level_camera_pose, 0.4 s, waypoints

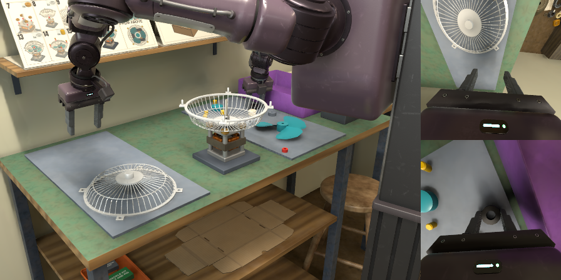R 171 567 1617, -9 96 25, 94 0 34, 43. L -318 391 976, -19 96 22, -75 0 -66, 60. Base. Camera 589, 0 41 91, 100 1 0
R543642654491596525594500534043 L420598494481596522425500434060 B500500500

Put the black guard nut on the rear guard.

R537619626490597524593500537033
